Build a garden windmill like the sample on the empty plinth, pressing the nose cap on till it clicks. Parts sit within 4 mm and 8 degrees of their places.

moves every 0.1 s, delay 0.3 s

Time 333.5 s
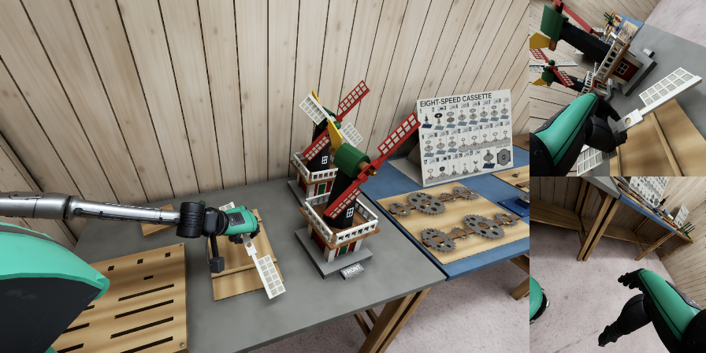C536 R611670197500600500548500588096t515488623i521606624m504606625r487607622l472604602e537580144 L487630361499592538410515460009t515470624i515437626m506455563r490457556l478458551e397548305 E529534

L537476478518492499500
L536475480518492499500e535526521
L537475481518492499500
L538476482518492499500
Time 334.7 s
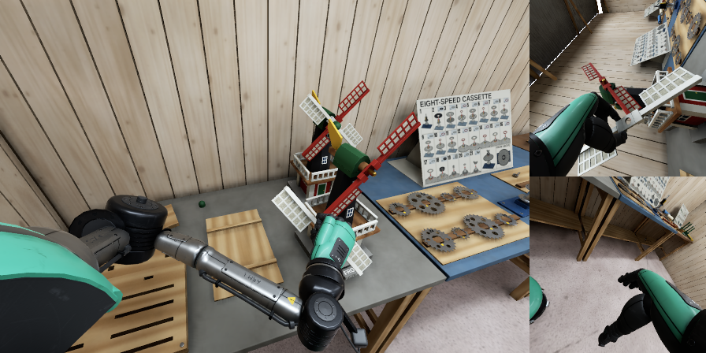C536 R611670197500600500548500588096t515488623i521606624m504606625r487607622l472604602e537580145 L533598341480542589426553458009t515470624i515437626m506455562r490457556l478458551e443576320 E529534

L537473507517493499500e539517478
L535473513517493499500e537505485
L532474519516494499500
L523479523512496499500
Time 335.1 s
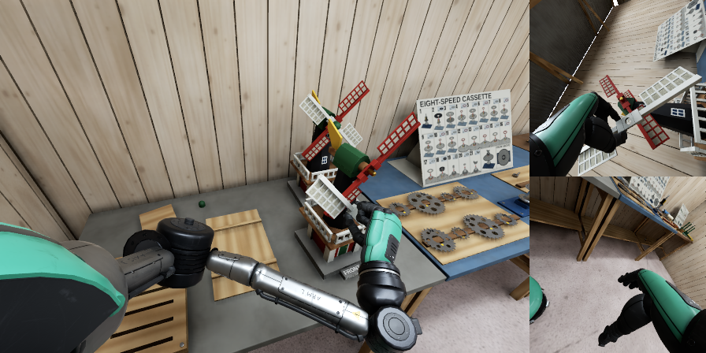C536 R611670197500600500548500588096t515488623i521606624m504606625r487607622l472604602e537580145 L549585341469519593432564464009t515470624i515437626m506455562r490457556l478458551e464584314 E529534

L513485525507498500500
L503492523503500500500
L497496519
L496498512
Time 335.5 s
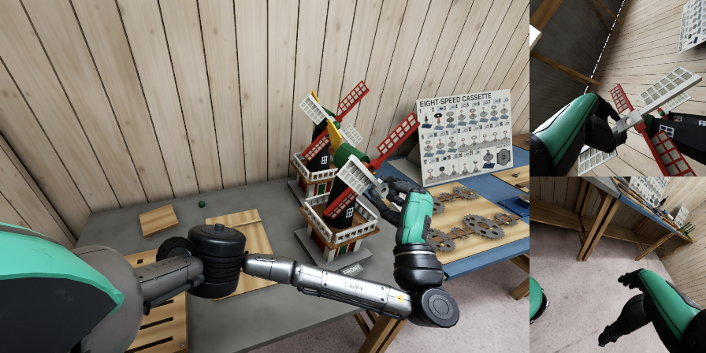C536 R611670197500600500548500588096t515488623i521606624m504606625r487607622l472604602e536580145 L559575347461502592436571471009t515470624i515437626m506455562r490457556l478458551e478583310 E529534

L498499505
hold
hold
L499500500501501500500
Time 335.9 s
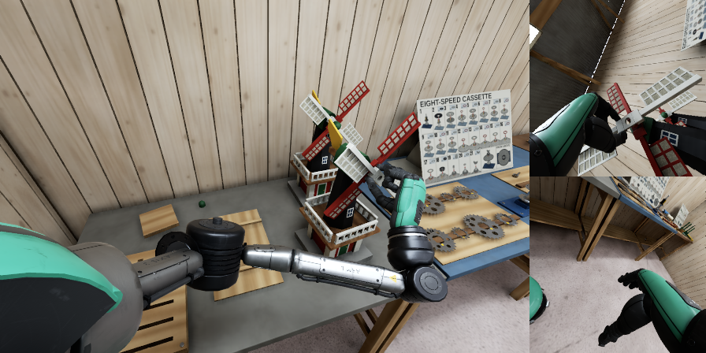C536 R611670197500600500548500588096t515488623i521606624m504606625r487607622l472604602e537580144 L560573355461500592436572473009t515470624i515437626m506455562r490457556l478458551e478581311 E529534

L499501501501502500500
L499501501502502500500
L499501501
L499500502501501500500
